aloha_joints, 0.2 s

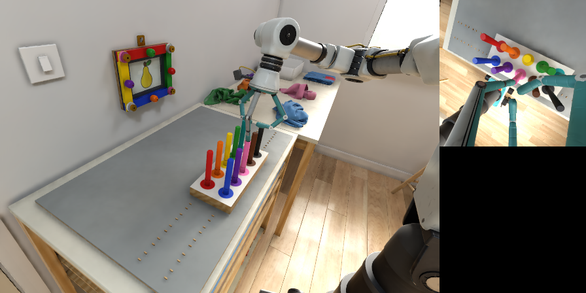R joints 51 61 -48 116 -95 91 -38, 421 -178 176, 2 26 -96, -7 -96 -27, 9, tips 0 1 199, 13 8 146, -14 8 146. Torso joints 368. Base. Camera 233 390 529, 37 -75 -56, -86 -50 9
[0.889, 1.060, -0.833, 2.029, -1.666, 1.582, -0.666, 0.05, 0.000, 0.001, 0.199, 0.013, 0.008, 0.146, -0.014, 0.008, 0.146, 0.368, 0.000, 0.000, 0.000]

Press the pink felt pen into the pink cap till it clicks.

[0.855, 1.061, -0.850, 2.011, -1.694, 1.549, -0.690, 0.05, 0.000, 0.000, 0.200, 0.013, 0.008, 0.147, -0.014, 0.008, 0.146, 0.367, 0.000, 0.000, 0.000]
